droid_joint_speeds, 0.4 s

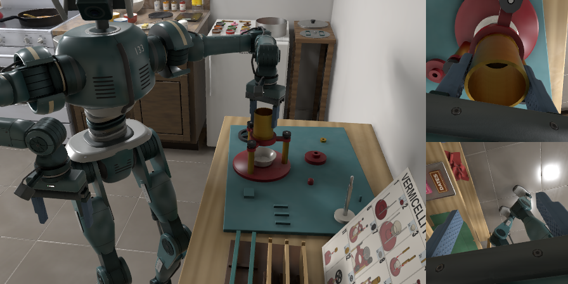R joints 109 68 -109 115 -85 86 -88, 404 -312 1014, 0 -1 -100, -72 -69 1, 96. L joints 75 77 -68 121 -88 99 151, 366 336 1029, 0 0 -100, -96 -30 0, 62. Torso joints 430. Base. Camera 1151 -480 1608, -68 53 -50, 62 78 -1

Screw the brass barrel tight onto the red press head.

[0.00, 0.00, 0.00, 0.00, 0.00, 0.00, 0.00, 0.13, -0.06, -0.02, 0.07, -0.01, -0.01, 0.03, -2.05, 0.53, 0.000, 0.000, 0.000, 0.000]
